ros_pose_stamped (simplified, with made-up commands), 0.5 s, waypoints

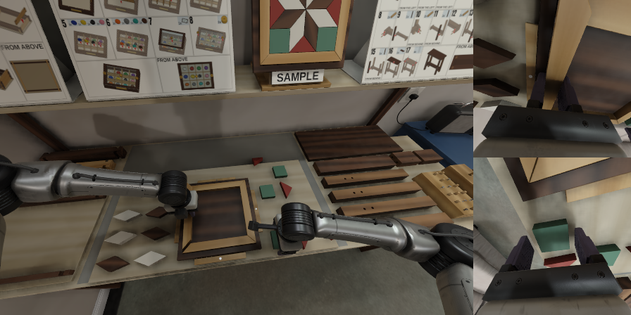R 369 -129 44, 0 0 -100, 99 15 0, 72. L 427 200 52, -2 0 -100, 21 -98 -1, 24. Base. Head 5 51. Camera 236 7 617, 63 6 -78, 9 -100 0
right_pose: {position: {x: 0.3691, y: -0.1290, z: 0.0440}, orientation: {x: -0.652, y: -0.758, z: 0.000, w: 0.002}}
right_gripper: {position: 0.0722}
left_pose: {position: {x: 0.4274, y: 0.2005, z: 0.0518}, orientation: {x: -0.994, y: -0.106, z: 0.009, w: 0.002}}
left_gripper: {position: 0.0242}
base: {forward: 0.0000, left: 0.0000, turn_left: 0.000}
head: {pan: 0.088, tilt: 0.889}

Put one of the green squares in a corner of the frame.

right_pose: {position: {x: 0.3696, y: -0.1296, z: 0.0399}, orientation: {x: -0.652, y: -0.758, z: 0.000, w: 0.002}}
right_gripper: {position: 0.0442}
left_pose: {position: {x: 0.4280, y: 0.2004, z: 0.0509}, orientation: {x: -0.994, y: -0.107, z: 0.005, w: 0.002}}
left_gripper: {position: 0.0149}
base: {forward: -0.0001, left: -0.0001, turn_left: 0.000}
